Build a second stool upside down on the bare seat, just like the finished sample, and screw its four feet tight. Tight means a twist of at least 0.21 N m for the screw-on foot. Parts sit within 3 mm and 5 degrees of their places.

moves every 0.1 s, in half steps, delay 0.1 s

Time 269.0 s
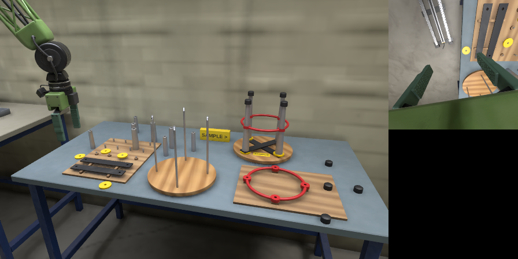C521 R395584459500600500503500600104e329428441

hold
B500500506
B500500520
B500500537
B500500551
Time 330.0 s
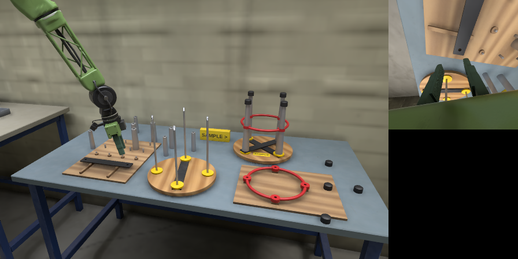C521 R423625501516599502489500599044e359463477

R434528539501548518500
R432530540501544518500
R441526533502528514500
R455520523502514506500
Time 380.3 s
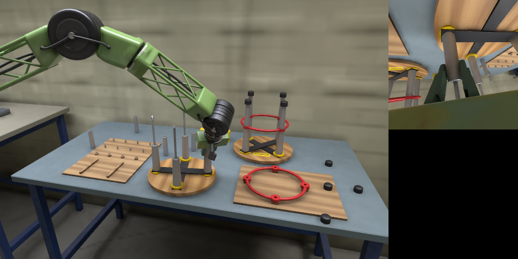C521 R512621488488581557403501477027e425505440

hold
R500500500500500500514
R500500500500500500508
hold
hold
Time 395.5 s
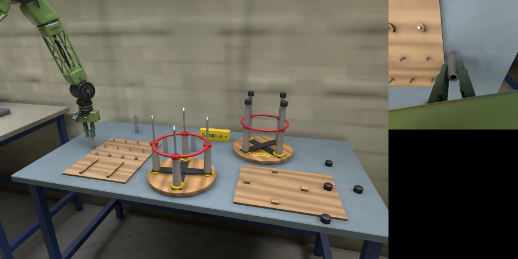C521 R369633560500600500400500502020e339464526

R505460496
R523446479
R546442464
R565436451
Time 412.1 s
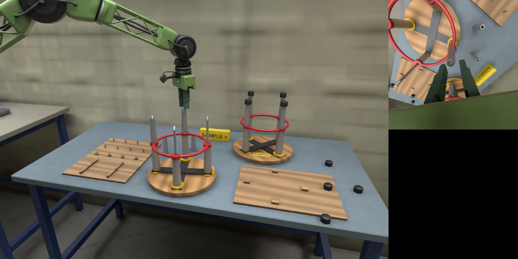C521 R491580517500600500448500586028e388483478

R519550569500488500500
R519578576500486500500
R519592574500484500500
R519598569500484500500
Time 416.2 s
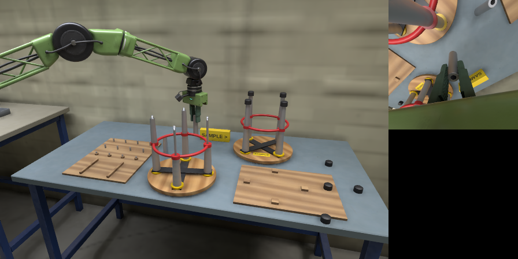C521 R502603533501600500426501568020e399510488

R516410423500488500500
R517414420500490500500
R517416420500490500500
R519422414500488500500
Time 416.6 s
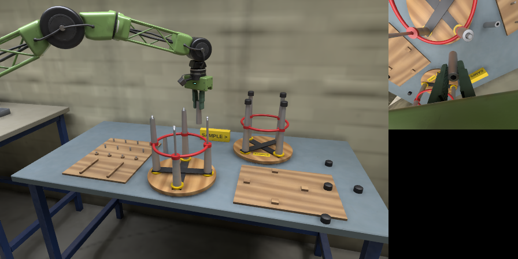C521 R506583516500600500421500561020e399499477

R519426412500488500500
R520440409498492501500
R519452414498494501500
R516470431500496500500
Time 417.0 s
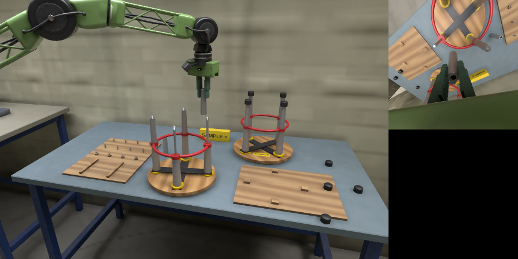C521 R510567496500600500416500554020e399493465

R509488452500498500500
R504498478
hold
hold
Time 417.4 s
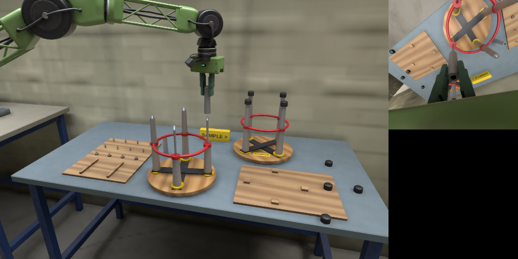C521 R513563485500600500415500553020e400492459

R502506499
R502514499501500502500
R502518499
R500516500
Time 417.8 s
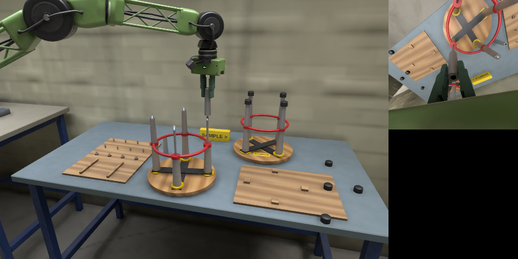C521 R513566485499600500415499553020e401494459

R498514499
R500520500
R500534500
R500550500
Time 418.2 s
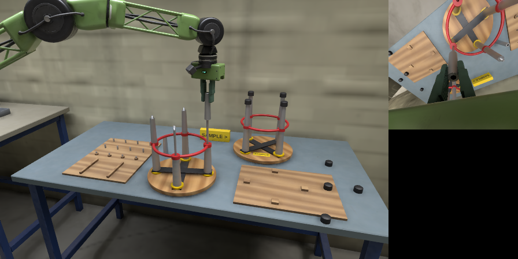C521 R513570485499600500415499553020e401494459

R500568500
R500582500
R500576500
R500560500
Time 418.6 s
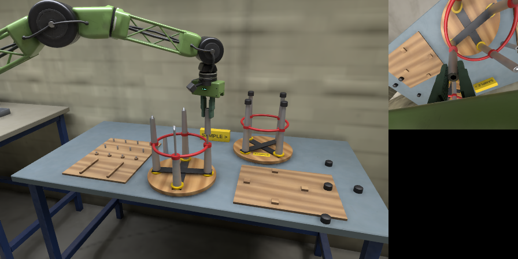C521 R513586485499600500415499553020e403498459

R500540500
R500524500
R500510500
hold
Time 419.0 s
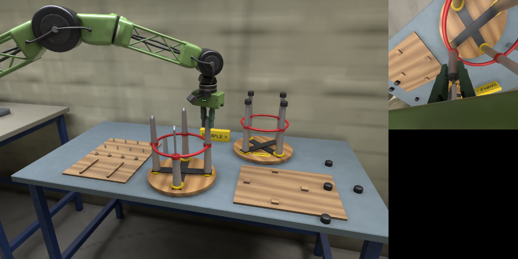C521 R513594485500600500415499553020e404501460

hold
hold
R500500500500500500515
R500500500500500500508
hold
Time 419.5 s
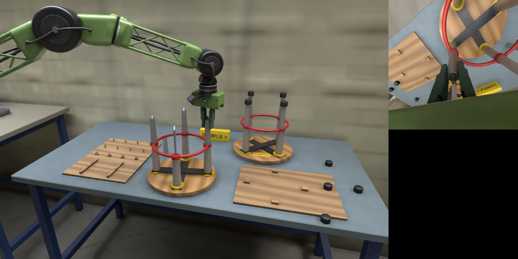C521 R513594485499600500415499553024e405501460

hold
R500488500
R500468500
R498442501
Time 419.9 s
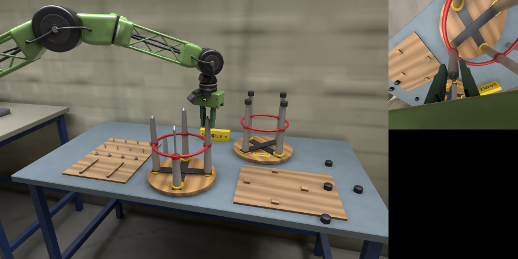C521 R513591485499600500415499553028e404500460

R497422503
R481420520500500500510
R459438547
R438458569
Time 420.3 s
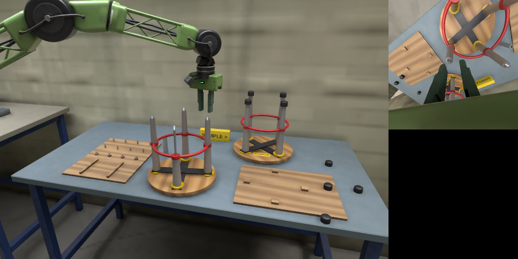C521 R510576488500600501415499553031e401494460

R428480583
R422498586
R421514589
R422526586
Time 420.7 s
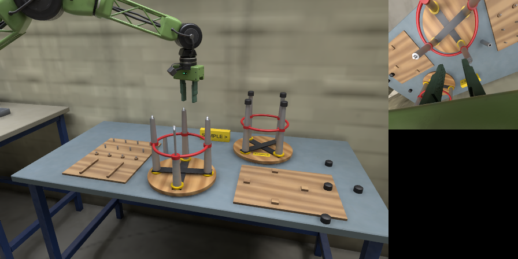C521 R494573506500600500415500553038e390480469

R426540583
R431552580
R434564575
R441580564
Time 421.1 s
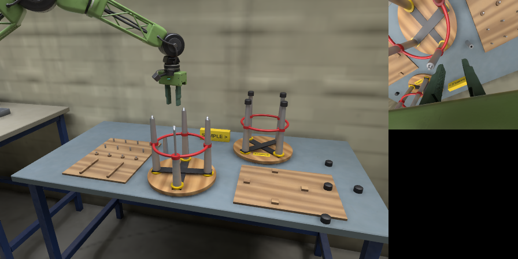C521 R477583524500600500415500553038e381473480

R451592553
R462600544
R473606530
R482594518
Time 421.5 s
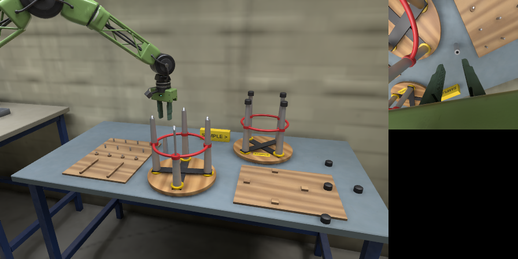C521 R467604535500600500415500553038e380478490

R492568508
R497538503
R500516500499500498500
hold
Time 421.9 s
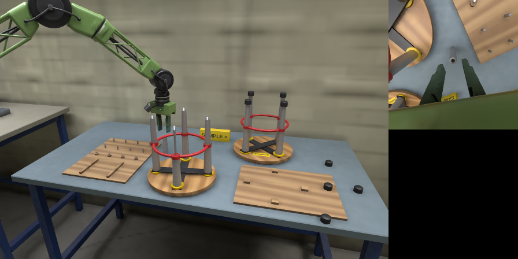C521 R465618537500600500415500553038e383485494

R500498500
hold
hold
R502514499
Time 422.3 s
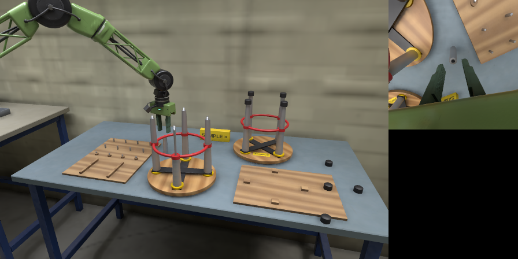C521 R465618537500600500415500553038e383485494

R502532499
R501548502500498500500
R500552500
R500546500
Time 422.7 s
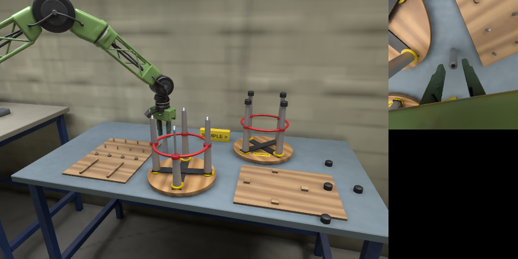C521 R465625537500600500414500552038e385489495

R500534500
R500522500
R500516500
R500506500
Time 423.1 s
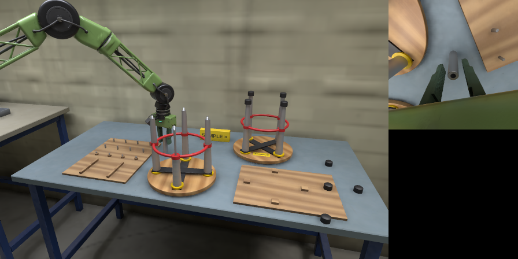C521 R466633537500600500414500552038e387494496

hold
R500500500500500500462
hold
hold
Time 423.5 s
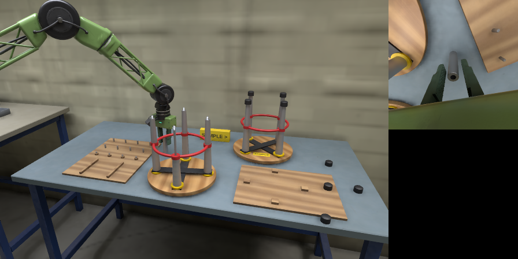C521 R465633537500600500415500552023e388495496

hold
hold
hold
hold
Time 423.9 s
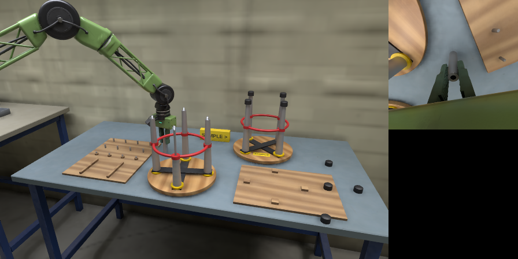C521 R465633537500600500415500552020e388495496

hold
R500480500
R496460499
R473442491
R447436482501498502500
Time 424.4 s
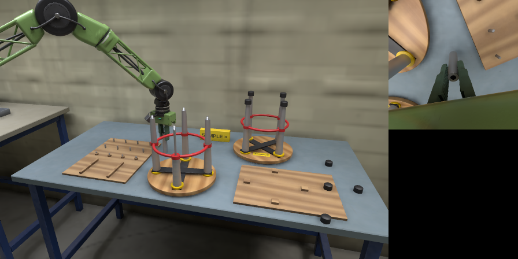C521 R464627537500600500415500552020e386492496

R426426475501494502500
R417424471500492500500
R413424470500492500500
R411424471499490502500
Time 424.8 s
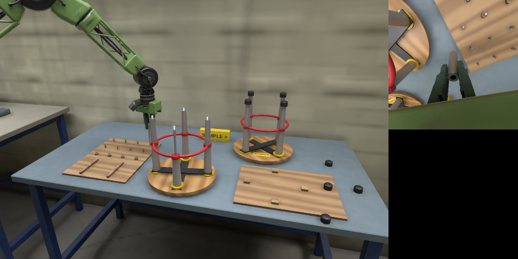C521 R446609530501600501412500547020e371467489

R411428471499490502500
R411428471499490502500
R408428470501490502500
R408428470501492502500
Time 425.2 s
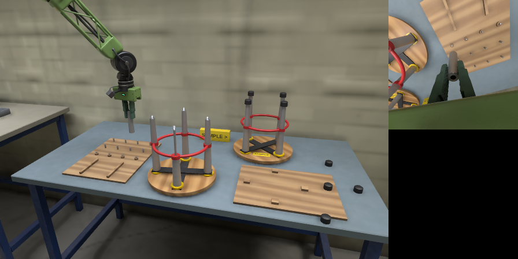C521 R428595524500600501409500541020e359452485

R408430468498492501500
R408430468498490501500
R408432470499490502500
R408432468499490502500
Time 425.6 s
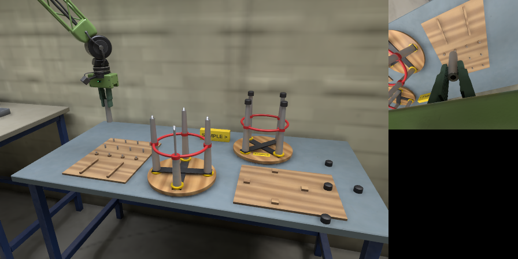C521 R408580517501600501406501535020e341435477

R406434468501490502500
R406434468501492502500
R410440469499492502500
R416450474498494501500
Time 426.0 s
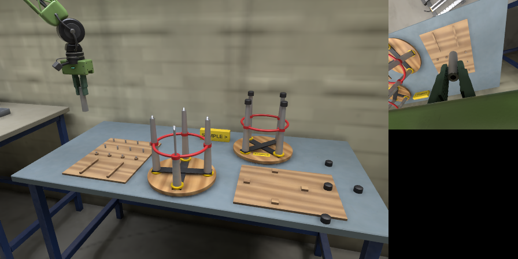C521 R385564509500600501404500528020e317418465

R436468479
R458486485
R481498493
hold
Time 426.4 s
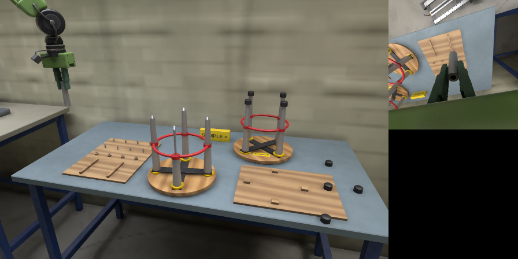C521 R375560505501600500404500527020e308413461

hold
hold
hold
B501499500
B505497497
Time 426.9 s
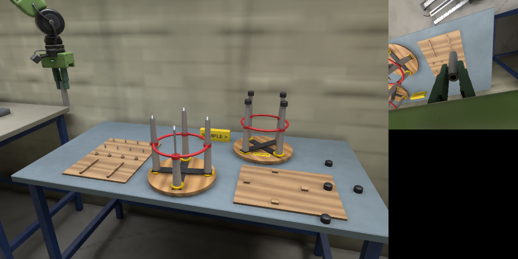C521 R375559505500600500404500527020e307413461

R500500500 B512492493
B521487489
R502500499501498502500 B530482485
B537477480
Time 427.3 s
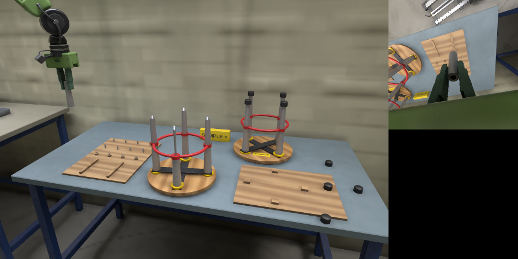C521 R385559502500600500404500529020e319413458

B545474477
B550473474
B554471473
B557471471
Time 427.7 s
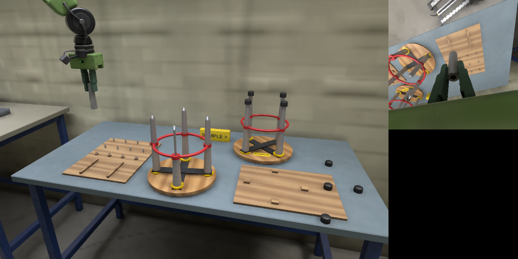C521 R414560491500600500407499536020e347413452

B559472471
B559473471
B558476472
B554479474
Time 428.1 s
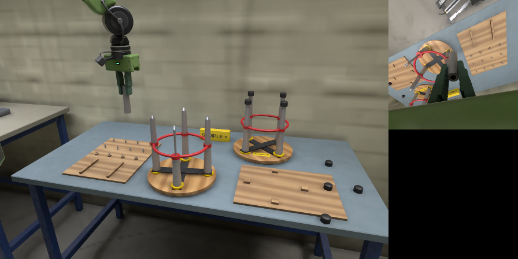C521 R450559476500600501410499544020e379413445

B549481476
B543485479
B536489483
B527491488
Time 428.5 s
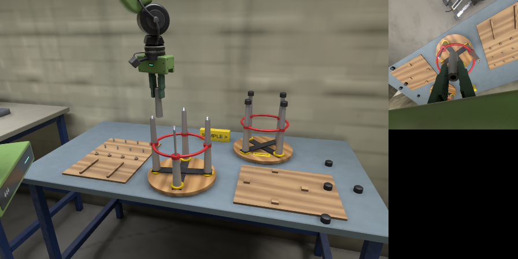C521 R476560465500600501413499550020e402413439

B517494492
B507498496
hold
hold
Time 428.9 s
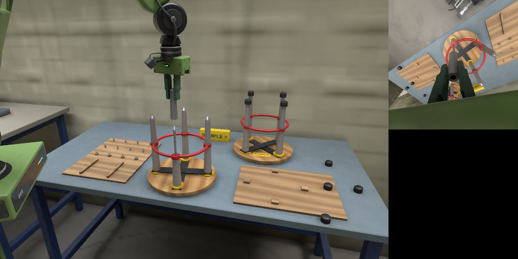C521 R484560461500600501414499552020e407413438

hold
hold
hold
R501506502
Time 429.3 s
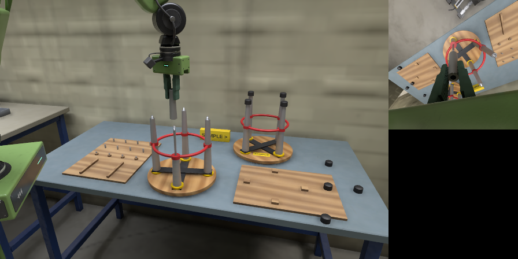C521 R483560461500600500414500552020e407413438

R501514502
R501516502
R501516502
R500516500498500499500
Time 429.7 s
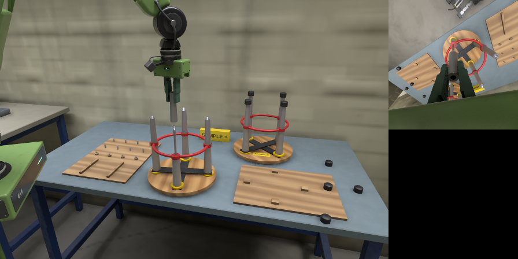C521 R484563462500600500414499552020e409415439

R500516500
R501516502
R500516500
R500518500
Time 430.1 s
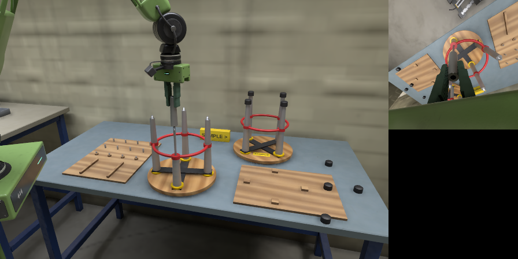C521 R484566462500600499414501552020e411415439

R500522500
R500534500
R500548500
R500568500
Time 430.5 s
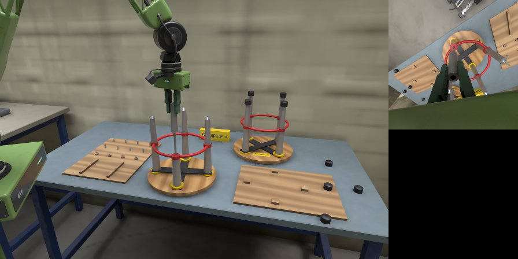C521 R484574462500600499414500552020e418419442

R500582500
R500576500
R500560500
R500540500
